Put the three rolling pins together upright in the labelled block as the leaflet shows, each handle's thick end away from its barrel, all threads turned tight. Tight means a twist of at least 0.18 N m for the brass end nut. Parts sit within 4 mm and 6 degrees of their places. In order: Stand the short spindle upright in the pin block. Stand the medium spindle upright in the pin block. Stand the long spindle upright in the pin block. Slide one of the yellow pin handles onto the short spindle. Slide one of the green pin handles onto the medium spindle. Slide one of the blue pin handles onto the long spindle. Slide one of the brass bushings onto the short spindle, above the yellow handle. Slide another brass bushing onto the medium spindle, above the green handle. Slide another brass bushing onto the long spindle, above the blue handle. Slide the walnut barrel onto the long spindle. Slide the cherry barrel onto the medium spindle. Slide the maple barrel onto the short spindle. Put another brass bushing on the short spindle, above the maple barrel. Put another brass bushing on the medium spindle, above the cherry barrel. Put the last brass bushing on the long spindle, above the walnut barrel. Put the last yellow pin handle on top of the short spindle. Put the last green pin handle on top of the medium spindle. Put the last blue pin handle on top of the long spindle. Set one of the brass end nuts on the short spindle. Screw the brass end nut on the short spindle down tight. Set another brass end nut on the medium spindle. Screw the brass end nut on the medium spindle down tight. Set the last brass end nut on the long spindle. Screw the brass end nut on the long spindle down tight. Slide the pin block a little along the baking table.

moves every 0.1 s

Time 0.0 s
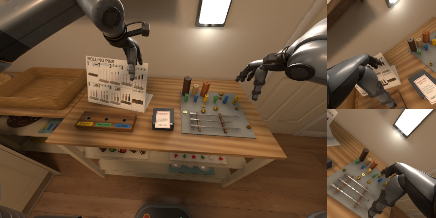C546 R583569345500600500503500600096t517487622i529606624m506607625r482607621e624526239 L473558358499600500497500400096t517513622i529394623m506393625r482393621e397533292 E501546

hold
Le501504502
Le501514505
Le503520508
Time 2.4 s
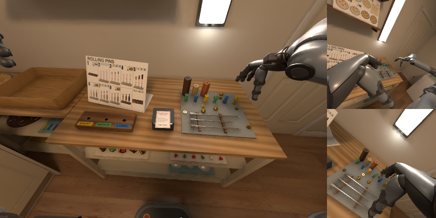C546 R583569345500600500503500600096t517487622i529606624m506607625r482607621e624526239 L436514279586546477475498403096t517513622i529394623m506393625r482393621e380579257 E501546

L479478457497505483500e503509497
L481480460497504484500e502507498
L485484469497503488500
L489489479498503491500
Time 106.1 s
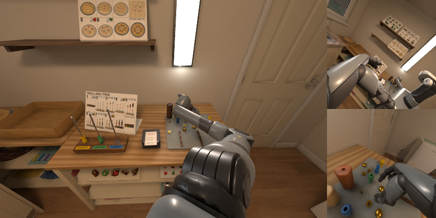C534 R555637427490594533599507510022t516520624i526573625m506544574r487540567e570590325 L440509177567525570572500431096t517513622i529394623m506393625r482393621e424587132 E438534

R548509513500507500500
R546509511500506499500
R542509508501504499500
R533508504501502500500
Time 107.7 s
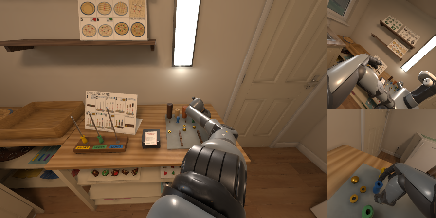C534 R581652440493594533600507501022t516520624i526573625m506544574r487540567e560591333 L440509177567525570572500431096t517513622i529394623m506393625r482393621e424587132 E438534

hold
R501500500
hold
Rt501504500i500497500
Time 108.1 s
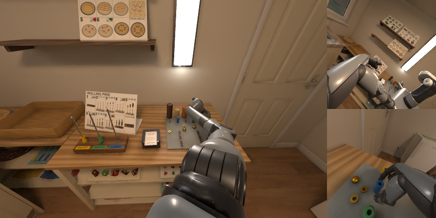C534 R581652440493594533600507501022t516520624i526573625m506544574r487540567e559591333 L440509177567525570572500431096t517513622i529394623m506393625r482393621e424587132 E438534

Rt500509500i499491500
Rt500507500i499492500
Rt500505499i499495499r500500499
Rt500501500i500498500r500499500
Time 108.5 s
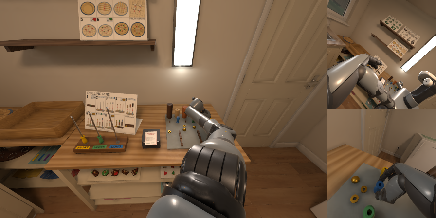C534 R581652440493594533600507501010t517527624i525565625m506544574r487540567e559591333 L440509177567525570572500430096t517513622i529394623m506393625r482393621e424587132 E438534

Rt500503500i499496500r500500501
Rt500503500r500500501
Rt500502500i500499500
R499500500t501504499i500495498r500500499
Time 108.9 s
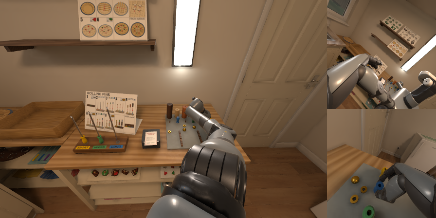C534 R581652440493594533600507501007t517530624i525563625m506544574r487540567e559591333 L440509177567525570572500431096t517513622i529394623m506393625r482393621e424587132 E438534

Rt501507498i499491497m500500497r500500497
Rt500504499i499494498
Rm500500497r500500497
Rm500500497r500500497
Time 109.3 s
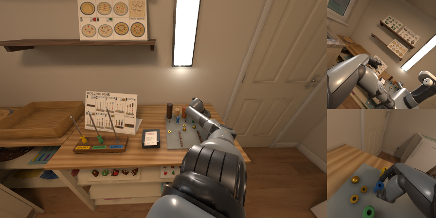C534 R581652440493594533600507501005t516532623i525562625m506544571r487540564e559591333 L440509177567525570572500431096t517513622i529394623m506393625r482393621e424587132 E438534

Rt501502499m500500497r500500497
Rt501504499i499493498m500500497r500500497
R500498500t501506498i499492497m500500497r500500497
R499491500t501507498i499490497m500500497
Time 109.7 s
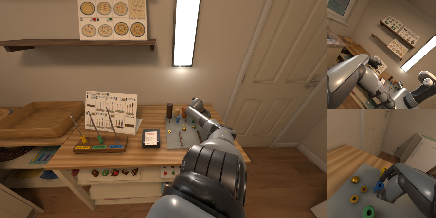C534 R581652440493594533600507501005t516532623i525562625m506544568r487540560e559591333 L440509177567525570572500431096t517513622i529394623m506393625r482393621e424587132 E438534

R499482500t501508498i499489497m500500497r500501498e509491499
R499476500t502504499i500494498m500500497r500501498
R496473500t502502500i500496499m500501499
R485468503r500501500
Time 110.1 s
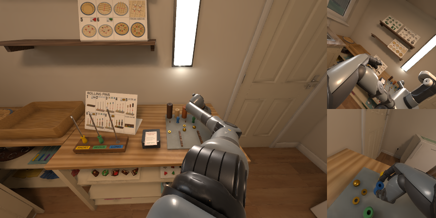C534 R580643440493594534600507501005t517531623i525561624m506544564r487541558e563587333 L440509177567525570572500430096t517513622i529394623m506393625r482393621e424587132 E438534

R473464506m500500501
R464466508t501505499i500495499
R458469508t500507498i499493498
R455472507499499499500t500505499i499495499m500500499r500501499e485489513
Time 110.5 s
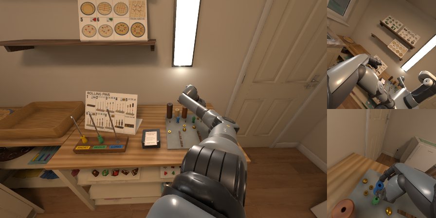C534 R565628443493594534600507501005t517531623i525561625m506544565r487542558e560584337 L440509177567525570572500431096t517513622i529394623m506393625r482393621e424587132 E438534

R454474506500496500500
R452477505500490500500m500500501r500500501
R452479503499486500500m500500501r500499501
R452481502500483500500t502504499
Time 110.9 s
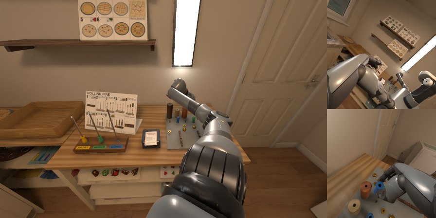C534 R544617445490594532599506514005t516531623i525561625m506544565r487542558e555580341 L440509177567525570572500431096t517513622i529394623m506393625r482393621e424587132 E438534

R454483502500481501500i500496498m500500501
R456485500500481501500t501504499r500500501e498495503
R458487499500481501500t501503499e499493503
R461489498500481500500t501505499i500495499
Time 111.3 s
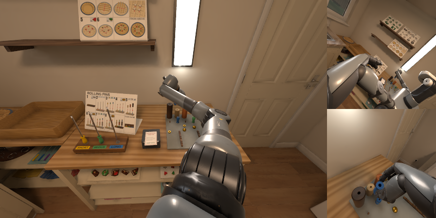C534 R524611446481594528591506541005t517531623i525561624m506544566r487542559e554578342 L440509177567525570572500430096t517513622i529394623m506393625r482393621e424587132 E438534

R461489498500481500500t501506498i500493498m500500499r500500499
R462490496500481501500t501504499i500495499
R464491495500481501500
R465492495500481500500
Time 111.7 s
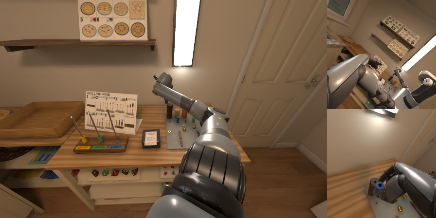C534 R507607444474594521575506566005t517531623i525561625m506544565r487542558e552578343 L440509177567525570572500431096t517513622i529394623m506393625r482393621e424587132 E438534

R466492494500481500500
R467493493500481501500e499496502
R467493492500481501500
R468493492500481501500t500505499
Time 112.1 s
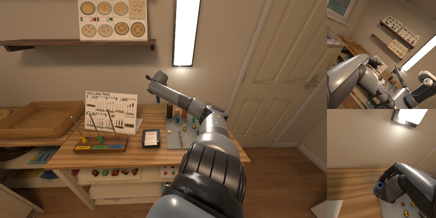C534 R492603441469594513553506584005t517531623i525561625m506544565r487542558e551576344 L440509177567525570572500431096t517513622i529394623m506393625r482393621e424587132 E438534

R468493491500481500500t500504499
R470493490500481500500t501506499i500494498
R470493489500481501500t501504499i500495498
R470494487500481501500
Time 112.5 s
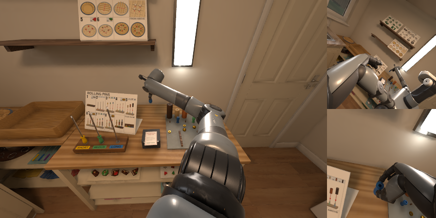C534 R478600436466594503526506596005t516531623i525561625m506544565r487542558e549575345 L440509177567525570572500431096t517513622i529394623m506393625r482393621e424587132 E438534

R471494486500481500500
R472493486499481500500
R472492485499481501500t501505499
R472492483500481501500t501507498i499494498e494496503
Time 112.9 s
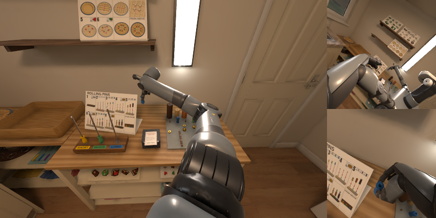C534 R465597429467594493498507600005t516531623i525560624m506544565r487542558e545575347 L440509177567525570572500431096t517513622i529394623m506393625r482393621e424587132 E438534

R472492482500481500500t501505499i499495499m500500499r500501499
R473490481500481500500t502506498i500494498
R473490479500482501500t502507498i500492497m500501499
R474489477500482501500t502509498i499491497r500500499
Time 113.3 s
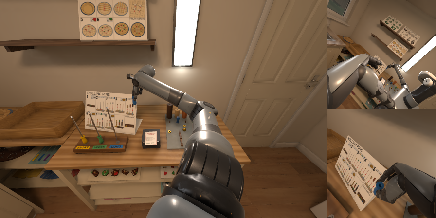C534 R453594421470594484469507595004t516531623i525560624m506544564r486543557e541573348 L440509177567525570572500431096t517513622i529394623m506393625r482393621e424587132 E438534

R474487475500481500500t501505499i500495499
R474485472500481500500
R475482469499481500500t501504500i500496499m500499501r500500501
R475479466499481500500
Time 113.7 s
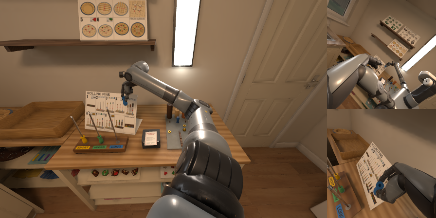C534 R441587408477594476443507582005t516531623i525561625m506545564r486543557e536572350 L440509177567525570572500431096t517513622i529394623m506393625r482393621e424587132 E438534

R476475463500482501500t501505499i499494498
R480473464500485501500t501507498i499493498
R484473467500488500500t501509498i499491498m500501499r500500499
R488478474500491500500t501507499i499493498
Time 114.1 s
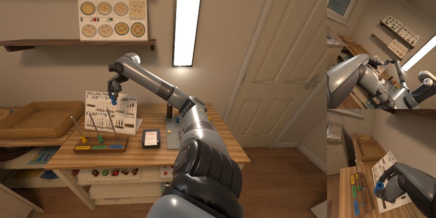C534 R432576392482594471426506567004t516532623i525561625m506544565r486543558e531570351 L440509177567525570572500430096t517513622i529394623m506393625r482393621e424587132 E438534

R493485483499495500500t502505499i500494498r500499500
R497492492499498500500t502503499i500496498m500499501r500499501
Rm500499503r500499503
Rm500499503
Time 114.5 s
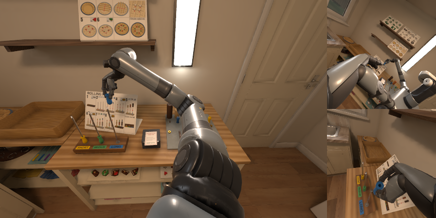C534 R430572388484594470423507563005t517531623i525561625m506544565r487542558e529569352 L440509177567525570572500431096t517513622i529394623m506393625r482393621e424587132 E438534

Ri500496499m500500503r500500502
R499500499t501506499i500494499m500500501
R494500495
R490501492500500501500m500500499r500500499
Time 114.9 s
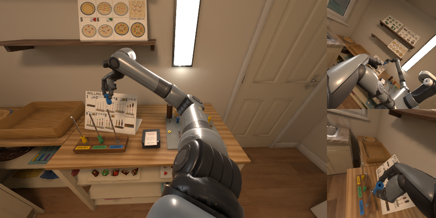C534 R429572387484594470423507563004t517531623i525561625m506544568r487542560e528569352 L440509177567525570572500431096t517513622i529394623m506393625r482393621e424587132 E438534

R491503493t501505499
R494505495t501503499i500496498
R497506497m500500501r500500501
R499506499i500496499
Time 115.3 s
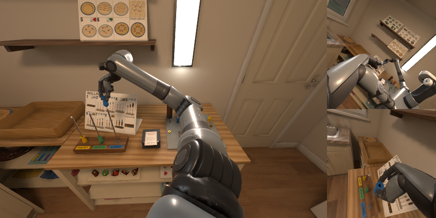C534 R426574384483594470423506563005t517531623i525561625m506544567r487542559e527570352 L440509177567525570572500431096t517513622i529394623m506393625r482393621e424587132 E438534

R500505500t501504499e504498500
R500505500t501506499i500494499e503499500
R501505500
R500505500t501505499i500495498
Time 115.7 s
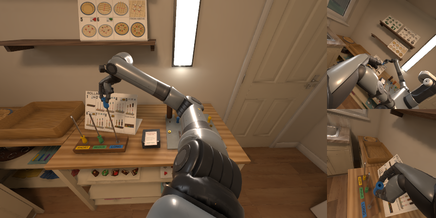C534 R426576384483594470423506563004t517531624i525561625m506544568r487542560e528570352 L440509177567525570572500430096t517513622i529394623m506393625r482393621e424587132 E438534

R500503500t501504499i500496498
hold
hold
Rm500500501
R500501500t501505499i500494499
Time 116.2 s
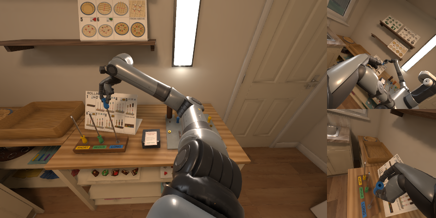C534 R426577384483594470423506563005t517531623i525561625m506544568r487542560e529570352 L440509177567525570572500431096t517513622i529394623m506393625r482393621e424587132 E438534

R500509500m500500499
R500518500r500500499
R500525500i500495498
R501528500t501504499i500496499
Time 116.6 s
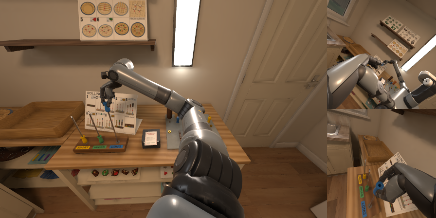C534 R426584384483594470423506563005t517531624i525560625m506544567r487542560e530573351 L440509177567525570572500430096t517513622i529394623m506393625r482393621e424587132 E438534

R501529499m500500501r500500501
R500529499
R500530500
R500530500
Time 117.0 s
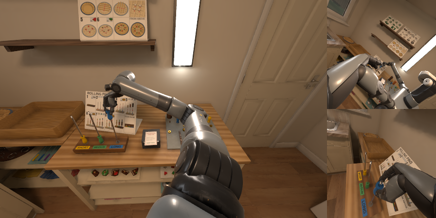C534 R426597384483594470423506563005t517531623i525561625m506544568r487542560e533579349 L440509177567525570572500430096t517513622i529394623m506393625r482393621e424587132 E438534

R500530499
R500529499t501503499m500500501r500499501
R501529500i500496499
R501529500i500497499m500500501
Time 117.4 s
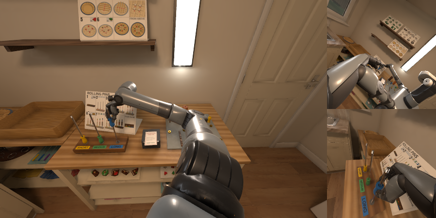C534 R426610384483594470423506563005t517531623i525561625m506544569r487541561e534584347 L440509177567525570572500431096t517513622i529394623m506393625r482393621e424587132 E438534

R500529500t501504499i500496498m500500501r500500501
R500529499
R501530500
R500529500t501505499i500495499m500500499r500500499
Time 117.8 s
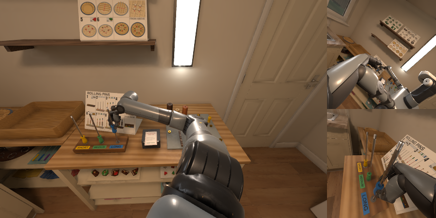C534 R427623384483594470423507563005t517531623i525561625m506544570r487541562e535589345 L440509177567525570572500431096t517513622i529394623m506393625r482393621e424587132 E438534

R500529500t501506499i500494499m500500498
R500530499r500501498
R500528499m500500498r500501498
R501525499t501504499i500495498
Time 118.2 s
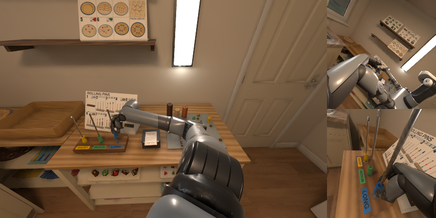C534 R427636384483594470423507563004t516531623i525561625m506544568r487542560e534594342 L440509177567525570572500431096t517513622i529394623m506393625r482393621e424587132 E438534

R501519500i500496498
R500514500m500500501r500500501
R500510500i500496499
R500508500t501505499i499495499
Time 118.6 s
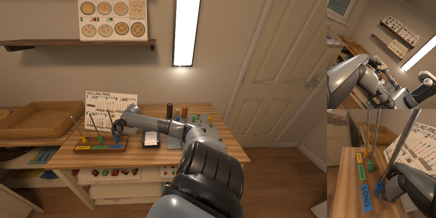C534 R427643384483594470422506563005t516531623i525561625m506544568r487542560e534596341 L440509177567525570572500431096t517513622i529394623m506393625r482393621e424587132 E438534

R500505500i499494499
Rm500500499r500500499
hold
Rt501504499i500495498
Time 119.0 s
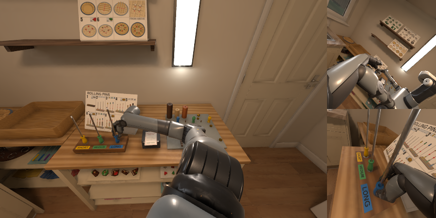C534 R427644384483594470423506563005t516531623i525561625m506544567r487542560e534597341 L440509177567525570572500431096t517513622i529394623m506393625r482393621e424587132 E438534

Rt501503499i500497499
Rt500501500i500499500
R501500501t500499500i500501500
R501499501i500501500
R501499502t500498500i500502500
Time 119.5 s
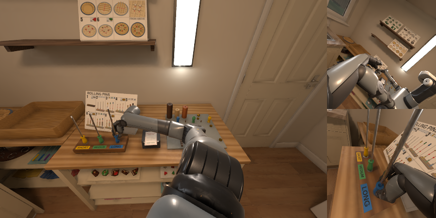C534 R427644384483594470423506563007t516530624i525562625m506544567r487542560e534596341 L440509177567525570572500431096t517513622i529394623m506393625r482393621e424587132 E438534

R502497504t500497500i500502500
R504495506t500494500i500506500m500500502r500500501
R505494507t501490500i501510500m500500504r500499504
R504495507t501492500m500500506r500499505
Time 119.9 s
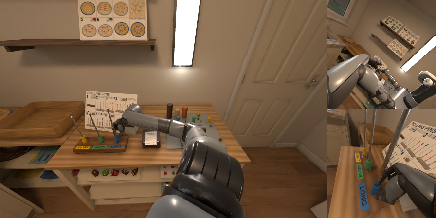C534 R428642386483594470423506563016t516524624i525568625m506544569r487541561e534595341 L440509177567525570572500430096t517513622i529394623m506393625r482393621e424587132 E438534

R502497505m500500505r500499505
hold
Rm500500502r500500502
Rr500500501
hold
Rt500497501i501505501
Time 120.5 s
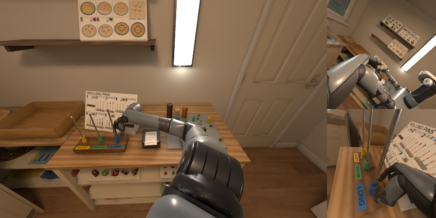C534 R429642388483594470423506563023t517519624i526573625m506544575r487540566e534595342 L440509177567525570572500431096t517513622i529394623m506393625r482393621e424587132 E438534

Rt499487502i501515502
Rt500476500i502523500
Rt500474497i502524497
Rt501481497i502517497
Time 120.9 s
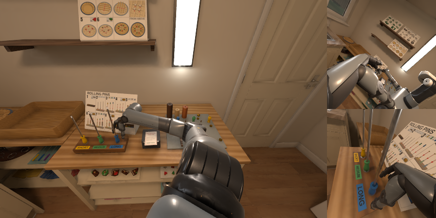C534 R429642388483594470423506563056t517497624i528596626m506544575r487540566e534595342 L440509177567525570572500431096t517513622i529394623m506393625r482393621e424587132 E438534

hold
Rt500496499
hold
Rt500502500i499493501
R501500500t500507501i499487501
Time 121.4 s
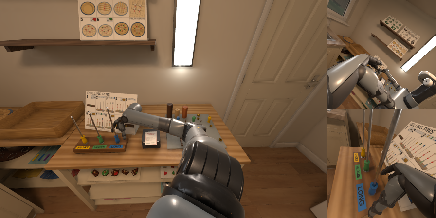C534 R429642388483594470423506563067t517489622i528600625m506544575r487540566e534595342 L440509177567525570572500431096t517513622i529394623m506393625r482393621e424587132 E438534

R503499500t500512502i499485499
R511498503t500514499i499488494
R521496506500499500500t500514493i499488486e516491501
R532494510t500512488i499489486
